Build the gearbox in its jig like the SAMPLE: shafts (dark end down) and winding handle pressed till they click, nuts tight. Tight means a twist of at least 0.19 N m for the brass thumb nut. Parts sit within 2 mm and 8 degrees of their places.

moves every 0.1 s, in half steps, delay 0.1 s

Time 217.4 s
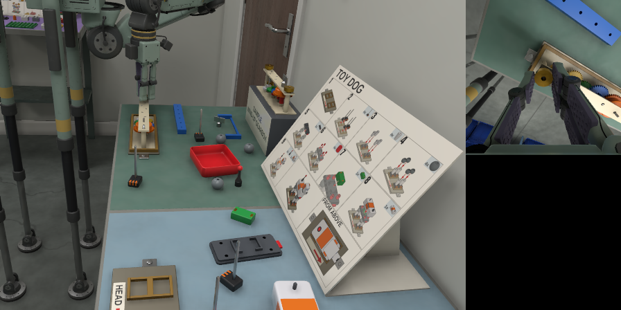C527 R448602530500600500565500424024e484545613

hold
hold
R500500500500508500500
R500500500500548500500
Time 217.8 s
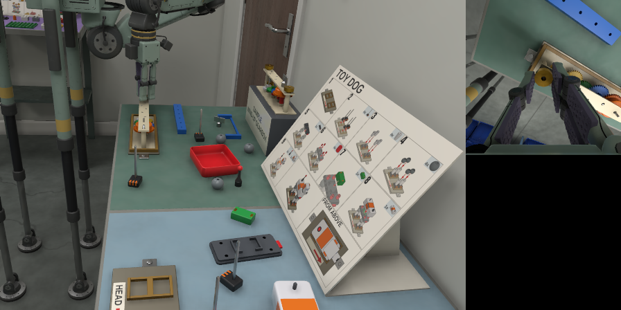C527 R448602530500600500563500422024e484545613

R500500500500594500500e527554483
R500500500500616500500
R500500500500620500500
R500500500500618500500e515536487
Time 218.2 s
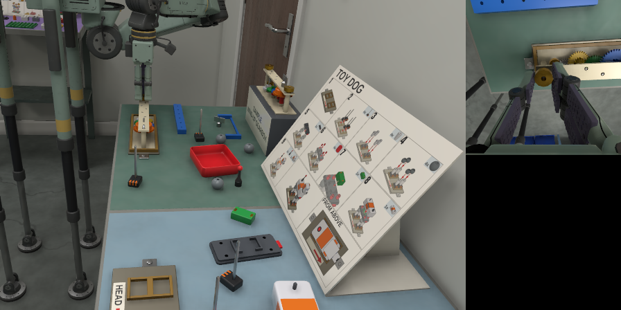C527 R448603530500600500490500400024e490557609

R500500500500620500500e504510496
R500500498500618500500e502504498
R500500498500618500500e500500500
R502500498500620500500e498494502
